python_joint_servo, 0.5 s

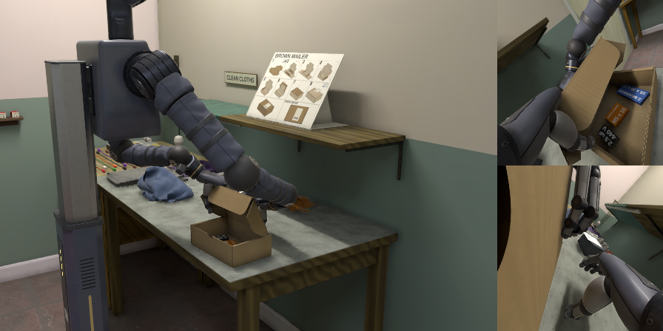R joints 32 31 -62 69 112 -48 -92, 460 -67 46, 2 34 -94, 3 94 34, 87, tips 15 -4 125, 21 98 125, 4 98 125, -13 98 122, -27 99 105. L joints 10 24 -68 116 -14 -58 45, 339 -47 120, 16 -15 -98, -81 54 -22, 68, tips 16 -5 125, 20 -92 125, 4 -86 125, -13 -85 122, -27 -86 110. Torso joints 829. Base. Camera -382 -1457 651, 49 84 -24, 86 -50 0
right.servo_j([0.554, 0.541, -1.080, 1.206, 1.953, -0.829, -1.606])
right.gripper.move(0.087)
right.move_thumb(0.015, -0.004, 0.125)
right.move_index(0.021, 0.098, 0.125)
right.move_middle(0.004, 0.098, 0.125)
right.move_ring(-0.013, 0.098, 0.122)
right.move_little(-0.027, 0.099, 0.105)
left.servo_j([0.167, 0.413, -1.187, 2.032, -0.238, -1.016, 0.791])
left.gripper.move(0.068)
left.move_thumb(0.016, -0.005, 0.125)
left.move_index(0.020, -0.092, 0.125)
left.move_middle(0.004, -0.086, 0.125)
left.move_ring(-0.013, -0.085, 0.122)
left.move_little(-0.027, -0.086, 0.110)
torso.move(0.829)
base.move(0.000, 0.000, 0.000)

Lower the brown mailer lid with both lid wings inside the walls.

right.servo_j([0.563, 0.529, -1.073, 1.173, 1.963, -0.850, -1.621])
right.move_ring(-0.012, 0.098, 0.122)
right.move_little(-0.028, 0.098, 0.105)
left.servo_j([0.162, 0.398, -1.200, 1.962, -0.259, -1.004, 0.791])
left.move_thumb(0.015, -0.004, 0.125)
left.move_index(0.021, -0.090, 0.125)
left.move_middle(0.004, -0.087, 0.125)
left.move_ring(-0.013, -0.084, 0.122)
left.move_little(-0.028, -0.086, 0.109)
torso.move(0.827)
